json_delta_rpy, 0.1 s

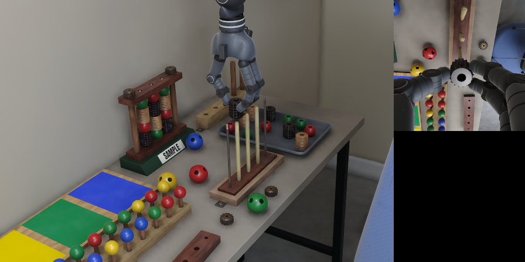R 594 -25 254, 0 0 -100, -99 -14 0, 26, tips 0 -24 176, 15 24 178, -15 25 178. Base. Camera -247 945 840, 63 -62 -46, -73 -68 -7

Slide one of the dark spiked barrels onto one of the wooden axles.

{"arm": {"position": {"x": 0.4, "y": -0.5, "z": -4.5}, "grip": 0.07}}
